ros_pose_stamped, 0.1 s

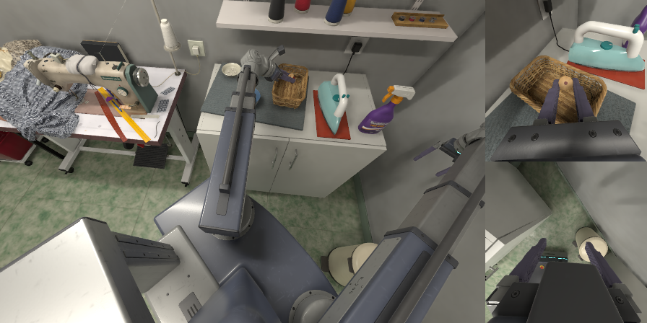R 793 -170 30, 0 0 -100, 0 -100 0, 80. L 633 469 136, 79 -25 -55, -30 -95 -1, 25. Camera 2 50 710, 30 36 -88, 77 -64 0
right_pose: {position: {x: 0.7930, y: -0.1697, z: 0.0296}, orientation: {x: 1.000, y: 0.000, z: -0.001, w: 0.000}}
right_gripper: {position: 0.0800}
left_pose: {position: {x: 0.6327, y: 0.4691, z: 0.1356}, orientation: {x: 0.871, y: -0.137, z: 0.467, w: 0.070}}
left_gripper: {position: 0.0251}

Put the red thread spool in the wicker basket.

right_pose: {position: {x: 0.7929, y: -0.1694, z: 0.0300}, orientation: {x: 1.000, y: 0.000, z: 0.000, w: 0.000}}
left_pose: {position: {x: 0.6327, y: 0.4687, z: 0.1316}, orientation: {x: 0.875, y: -0.137, z: 0.458, w: 0.070}}
left_gripper: {position: 0.0000}
